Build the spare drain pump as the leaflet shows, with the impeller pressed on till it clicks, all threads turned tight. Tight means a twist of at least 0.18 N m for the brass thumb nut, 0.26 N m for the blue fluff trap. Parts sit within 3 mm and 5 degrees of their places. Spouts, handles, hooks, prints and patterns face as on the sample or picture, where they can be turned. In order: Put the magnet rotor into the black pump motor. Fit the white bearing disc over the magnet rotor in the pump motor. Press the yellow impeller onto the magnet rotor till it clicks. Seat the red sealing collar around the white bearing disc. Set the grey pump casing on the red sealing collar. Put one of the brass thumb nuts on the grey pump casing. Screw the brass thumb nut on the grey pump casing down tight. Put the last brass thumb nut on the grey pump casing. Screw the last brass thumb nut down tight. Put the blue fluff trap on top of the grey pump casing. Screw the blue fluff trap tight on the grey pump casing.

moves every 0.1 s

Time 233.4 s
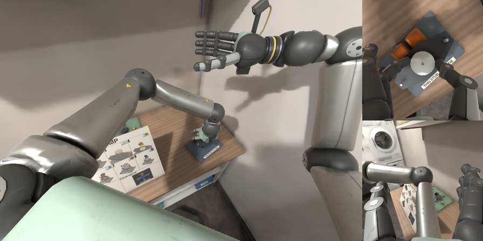C549 R511535336401507508508502600126t500425645i523574647m500574647r477574647e597585285 L534663356507593536598500480042t500531645i523418644m500471647r477423645e465559337

L500491499t500504500m500497500
hold
Lt500502500i500492495r500491495
Li500488492r500486492
L499499499499500500500t500498500i500481486m500502500r500476485
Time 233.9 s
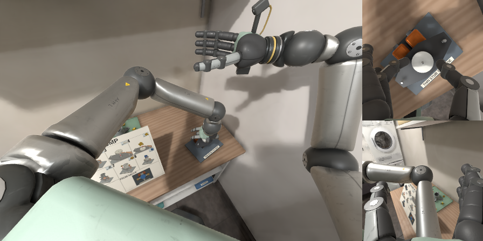C549 R511535336401507508508502600126t500425645i523574647m500574647r477574647e597585285 L534661356507593536598500480047t500534645i523412640m500469647r477416641e465558337

L499499499496500501500t500495500m500506500
L499498500492500502500t500491500m500509500
L500497501487500504500t500489500m500505500
L500497502483500505500t500495500m500505500
L500497501483500505500t500495500m500505500
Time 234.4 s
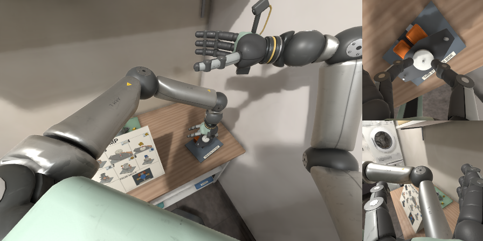C549 R511535336401507508508502600126t500425645i523574647m500574647r477574647e597585285 L534661356501599515598502480030t500525645i523398629m500477647r477398629e467558337

L500497500485499504500t500496499i500500501m500508498
L500497499489500503500t500486495i500503503m500521492r500503502
L500498499493500502500t500499500i500499500m500501500r500500499
Lt500501501m500495502r500499499
hold
